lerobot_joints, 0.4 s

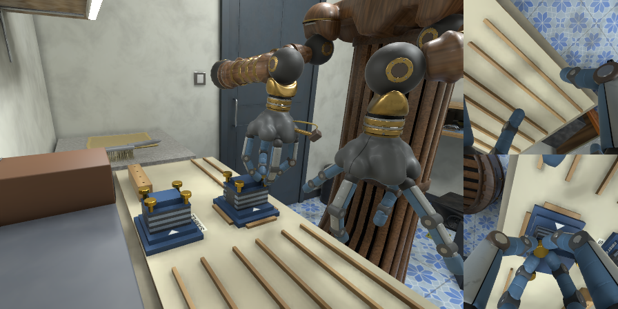R joints 7 76 -87 99 71 -100 112, 579 142 123, 9 -8 -99, 92 -37 11, 19, tips 0 -20 177, 20 -3 177, 4 19 176, -18 3 176. L joints 77 95 -105 123 86 -74 50, 531 409 114, 0 -1 -100, -100 -6 0, 88, tips 0 54 179, 146 0 158, 0 -54 179, -146 0 157. Torso joints 366. Camera 951 687 391, -42 -85 -31, -90 44 2
{"right_j1.pos": 6.9, "right_j2.pos": 76.0, "right_j3.pos": -86.7, "right_j4.pos": 98.9, "right_j5.pos": 71.4, "right_j6.pos": -99.6, "right_j7.pos": 112.1, "right_grip.pos": 10, "right_thumb_x.pos": 0.0, "right_thumb_y.pos": -20.0, "right_thumb_z.pos": 177.0, "right_index_x.pos": 19.9, "right_index_y.pos": -3.5, "right_index_z.pos": 177.2, "right_middle_x.pos": 3.8, "right_middle_y.pos": 18.6, "right_middle_z.pos": 176.4, "right_ring_x.pos": -18.4, "right_ring_y.pos": 2.7, "right_ring_z.pos": 176.3, "left_j1.pos": 76.7, "left_j2.pos": 95.0, "left_j3.pos": -105.1, "left_j4.pos": 123.2, "left_j5.pos": 85.8, "left_j6.pos": -74.4, "left_j7.pos": 49.8, "left_grip.pos": 45, "left_thumb_x.pos": 0.0, "left_thumb_y.pos": 53.9, "left_thumb_z.pos": 178.6, "left_index_x.pos": 145.9, "left_index_y.pos": 0.1, "left_index_z.pos": 157.5, "left_middle_x.pos": 0.2, "left_middle_y.pos": -54.0, "left_middle_z.pos": 178.6, "left_ring_x.pos": -145.7, "left_ring_y.pos": 0.1, "left_ring_z.pos": 157.2, "t1.pos": 366.4}

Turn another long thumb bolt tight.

{"right_j1.pos": 6.5, "right_j2.pos": 72.9, "right_j3.pos": -83.6, "right_j4.pos": 99.0, "right_j5.pos": 68.4, "right_j6.pos": -102.9, "right_j7.pos": 148.3, "right_grip.pos": 2, "right_thumb_x.pos": 0.0, "right_thumb_y.pos": -14.1, "right_thumb_z.pos": 173.1, "right_index_x.pos": 6.9, "right_index_y.pos": 1.5, "right_index_z.pos": 171.2, "right_middle_x.pos": -2.8, "right_middle_y.pos": 9.8, "right_middle_z.pos": 171.5, "right_ring_x.pos": -10.8, "right_ring_y.pos": -2.6, "right_ring_z.pos": 172.2, "left_j1.pos": 76.8, "left_j2.pos": 95.1, "left_j3.pos": -105.0, "left_j4.pos": 123.3, "left_j5.pos": 85.8, "left_j6.pos": -74.4, "left_j7.pos": 49.8, "left_grip.pos": 45, "left_thumb_x.pos": 0.0, "left_thumb_y.pos": 54.6, "left_thumb_z.pos": 178.6, "left_index_x.pos": 146.4, "left_index_y.pos": 0.1, "left_index_z.pos": 157.1, "left_middle_x.pos": 0.2, "left_middle_y.pos": -53.6, "left_middle_z.pos": 178.8, "left_ring_x.pos": -145.5, "left_ring_y.pos": 0.1, "left_ring_z.pos": 157.9, "t1.pos": 366.0}
